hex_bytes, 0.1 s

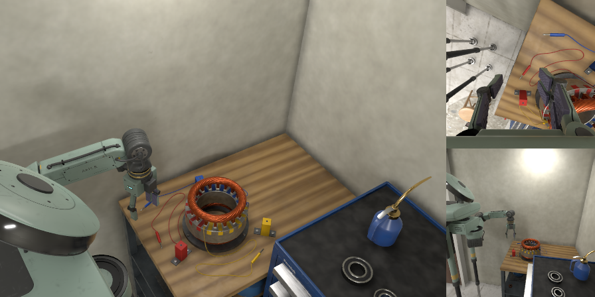R -188 1038 873, 0 100 -1, 57 1 82, 68. Base. Camera 1989, 3 67 74, 100 -5 0

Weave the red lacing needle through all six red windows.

7FC8779368007FDA0EBB1800800800
